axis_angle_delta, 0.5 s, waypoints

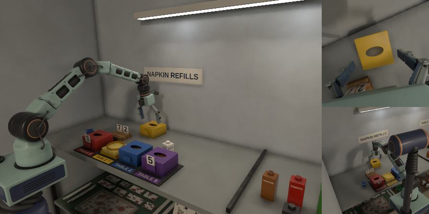R 724 -39 95, 19 -3 -98, -12 -99 0, 138. Base. Camera -323 -917 562, 77 58 -27, 60 -80 -3

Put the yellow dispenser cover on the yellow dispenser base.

position: 1.8 -0.1 -1.7; rotation: -0.06 -0.84 -0.53 0.7
base: 0.0 0.0 0.0
